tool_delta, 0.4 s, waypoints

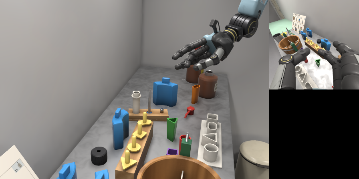R 217 315 897, -76 41 -50, -49 14 86, 24, tips 0 -25 176, 30 72 183, 0 22 178, -30 105 172. Base. Camera 623, 0 42 91, 100 -1 0

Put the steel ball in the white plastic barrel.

R496537504486458524499t500501499i500487499m500500500r500503498 B500500500
